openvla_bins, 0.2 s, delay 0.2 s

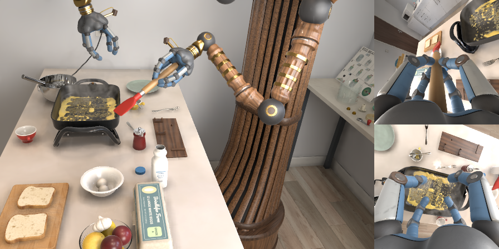R -368 -320 1514, 27 82 51, -32 57 -75, 70, tips 0 -46 178, 51 0 178, 0 44 178, -44 0 178. L -115 -183 1382, -70 63 -34, -64 -35 68, 20, tips 0 21 178, 20 1 179, 0 -19 178, -19 0 178. Base. Camera 844, 8 -87 -49

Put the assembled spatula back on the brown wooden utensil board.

153 148 86 136 116 122 96 128 128 128 128 128 128 128 128 128 128 128 128 128 128 128 128 128 128 7 128 128 128 128 128 128 128 128 128 128 128 128 128 128 128
